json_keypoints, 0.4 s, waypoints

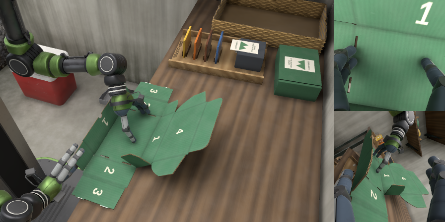R 377 -43 901, 24 96 12, 32 -20 93, 126, tips 0 -76 145, 12 74 146, -12 74 147. L 478 185 840, 43 7 -90, 7 -100 -4, 115, tips 0 66 145, 12 -65 147, -12 -66 146. Base. Camera 809 -442 1687, -23 63 -74, 94 33 0
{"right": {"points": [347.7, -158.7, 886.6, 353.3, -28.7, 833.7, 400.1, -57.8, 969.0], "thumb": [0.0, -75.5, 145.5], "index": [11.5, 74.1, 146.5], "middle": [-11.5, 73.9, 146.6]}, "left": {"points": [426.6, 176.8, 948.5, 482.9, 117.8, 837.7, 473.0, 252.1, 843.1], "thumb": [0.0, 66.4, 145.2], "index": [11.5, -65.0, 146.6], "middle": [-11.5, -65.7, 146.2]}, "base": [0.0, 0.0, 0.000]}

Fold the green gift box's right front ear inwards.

{"right": {"points": [349.7, -162.8, 883.3, 354.9, -32.9, 830.5, 401.6, -61.5, 965.3], "thumb": [0.0, -75.8, 144.9], "index": [11.5, 73.9, 146.6], "middle": [-11.5, 73.6, 146.8]}, "left": {"points": [425.7, 175.0, 939.8, 479.9, 125.9, 827.4, 472.2, 245.0, 835.3], "thumb": [0.0, 62.6, 146.4], "middle": [-11.5, -64.5, 146.6]}}
